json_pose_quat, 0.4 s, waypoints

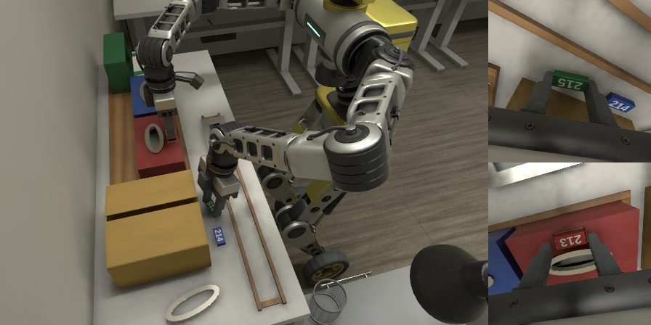R 500 32 115, 0 0 -100, 3 100 0, 50. L 442 240 17, 24 6 -97, -26 97 0, 43. Base. Camera 505 737 711, -19 -65 -74, -96 28 0
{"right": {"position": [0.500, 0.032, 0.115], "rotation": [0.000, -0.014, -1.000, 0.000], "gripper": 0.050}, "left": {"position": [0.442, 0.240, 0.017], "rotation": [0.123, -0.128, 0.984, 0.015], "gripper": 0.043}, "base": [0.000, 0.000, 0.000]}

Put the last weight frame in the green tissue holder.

{"right": {"position": [0.460, 0.024, 0.116], "rotation": [0.000, -0.171, -0.985, -0.001], "gripper": 0.038}, "left": {"position": [0.442, 0.240, 0.016], "rotation": [0.122, -0.131, 0.984, 0.018], "gripper": 0.033}}
